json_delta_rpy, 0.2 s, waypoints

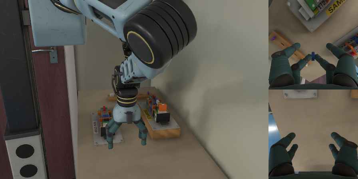R 206 -231 97, 0 0 -100, 99 -15 0, 92, tips 19 -54 131, 19 54 131, -19 54 131, -19 -53 131. L 359 147 115, 1 1 -100, -77 -63 -1, 67, tips 18 41 131, 19 -41 131, -19 -10 132, -19 10 132. Base. Camera -5 -832 542, 34 86 -39, 94 -35 3

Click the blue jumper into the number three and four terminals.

{"right": {"position": {"x": 0.1, "y": 0.1, "z": 0.1}, "thumb": {"thumb_x": 0.0, "thumb_y": -0.2, "thumb_z": -0.1}, "index": {"index_x": 0.0, "index_y": -0.3, "index_z": 0.0}, "ring": {"ring_x": 0.0, "ring_y": 0.1, "ring_z": -0.1}}, "left": {"position": {"x": -71.2, "y": -55.6, "z": -0.4}, "rotation": {"roll": 0.0, "pitch": 0.1, "yaw": -25.0}, "thumb": {"thumb_x": 0.0, "thumb_y": 0.2, "thumb_z": 0.0}, "index": {"index_x": 0.0, "index_y": -0.1, "index_z": -0.4}, "middle": {"middle_x": 0.0, "middle_y": 12.6, "middle_z": -5.0}, "ring": {"ring_x": 0.0, "ring_y": -11.7, "ring_z": -5.1}}, "base": {"forward": 0.1, "left": 0.0, "turn_left": 0.0}}
